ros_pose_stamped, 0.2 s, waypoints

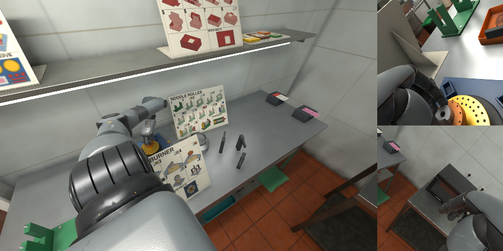R 511 -330 587, 0 0 -100, 100 0 0, 96, tips 17 -13 122, 29 106 123, 6 107 125, -18 107 121. L 234 670 117, -1 0 -100, 64 77 0, 18, tips 17 -29 123, 25 -65 125, 6 -63 124, -14 -43 56. Base. Head 54 43. Camera 98 68 767, 43 60 -68, 81 -58 0
right_pose: {position: {x: 0.5106, y: -0.3298, z: 0.5866}, orientation: {x: 0.707, y: 0.707, z: 0.000, w: 0.000}}
right_gripper: {position: 0.0960}
right_thumb: {thumb_x: 0.0168, thumb_y: -0.0127, thumb_z: 0.1219}
right_index: {index_x: 0.0291, index_y: 0.1060, index_z: 0.1235}
right_middle: {middle_x: 0.0056, middle_y: 0.1070, middle_z: 0.1246}
right_ring: {ring_x: -0.0180, ring_y: 0.1068, ring_z: 0.1211}
left_pose: {position: {x: 0.2344, y: 0.6702, z: 0.1175}, orientation: {x: -0.340, y: -0.940, z: 0.001, w: 0.002}}
left_gripper: {position: 0.0185}
left_thumb: {thumb_x: 0.0169, thumb_y: -0.0294, thumb_z: 0.1228}
left_index: {index_x: 0.0252, index_y: -0.0655, index_z: 0.1250}
left_middle: {middle_x: 0.0056, middle_y: -0.0632, middle_z: 0.1245}
left_ring: {ring_x: -0.0136, ring_y: -0.0430, ring_z: 0.0562}
base: {forward: 0.0000, left: 0.0000, turn_left: 0.000}
head: {pan: 0.951, tilt: 0.749}

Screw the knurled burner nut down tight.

right_pose: {position: {x: 0.5106, y: -0.3302, z: 0.5864}, orientation: {x: 0.707, y: 0.707, z: 0.000, w: 0.000}}
left_pose: {position: {x: 0.2370, y: 0.6721, z: 0.1193}, orientation: {x: -0.336, y: -0.942, z: 0.001, w: 0.002}}
left_gripper: {position: 0.0170}
left_thumb: {thumb_x: 0.0169, thumb_y: -0.0284, thumb_z: 0.1228}
left_index: {index_x: 0.0252, index_y: -0.0665, index_z: 0.1250}
left_middle: {middle_x: 0.0056, middle_y: -0.0642, middle_z: 0.1245}
left_ring: {ring_x: -0.0134, ring_y: -0.0426, ring_z: 0.0565}
